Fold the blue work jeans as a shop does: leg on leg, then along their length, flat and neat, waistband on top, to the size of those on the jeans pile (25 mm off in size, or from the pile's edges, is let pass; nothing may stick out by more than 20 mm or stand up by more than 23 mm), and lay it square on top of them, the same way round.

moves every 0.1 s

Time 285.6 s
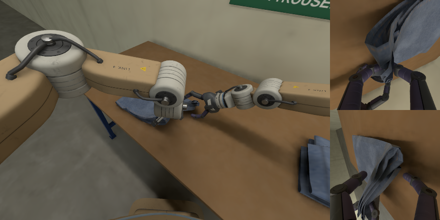C550 R531620353434564539548576457078t500453646i500547647e610549286 L513611339511578561431462561008t500515644i500491642e457536299 E503549

R491501505t500499500i500498500
R492501505500499500500t500499500
R492501505t500501500i500492499
R492501506t500515499i500473495
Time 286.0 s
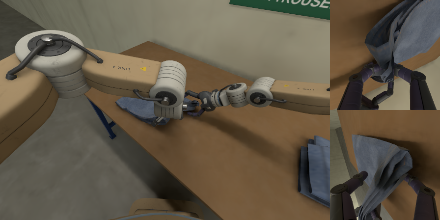C550 R528621355433564538549576457074t500453646i500543647e606550288 L513611339511578561431462561008t500515644i500491642e457536299 E503549

R492500506499499500500t500504500i500495500
R493500505t500501500i500502501
R495499504t500502500
R496498502500500501500t500504500 L499499498
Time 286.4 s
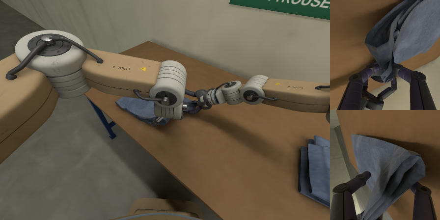C550 R525622358433564537549576457056t500461646i500534646e602551290 L513611339511578561431462561008t500515644i500491642e457536299 E503549

R498497501t500505500i500499500 L499501498e501499500
R499495501t500503500i500494499 L499503497e502499500
R498494501t500512498i500480496 L499503497e501501500
R498494500500500499500t500505499i500493499 L498503497
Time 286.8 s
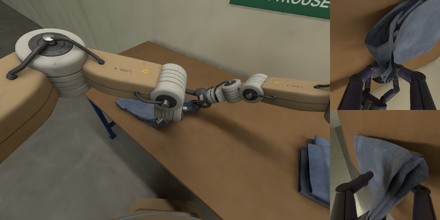C550 R525620359432564537548576457043t500469645i500528645e601551290 L513612338511578561431462561008t500515644i500491642e457535298 E503549

R499493500499500499500t500515497i500481495 L498504497t500470483
R499492500499500499500t500497501i500508502 L498503498
R499491500499500499500i500510503 L499502498
Ri500514503
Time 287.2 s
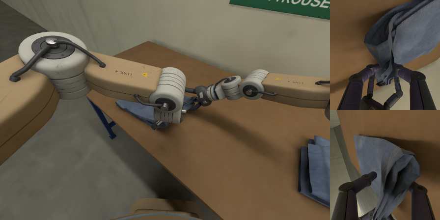C550 R525618360433565536549575456033t500474645i500524646e600549290 L513614338511578561431462561008t500515644i500491642e457537299 E503549

R499496499500500499500i500508501
Ri500503500 L499499499
hold
Ri500498499
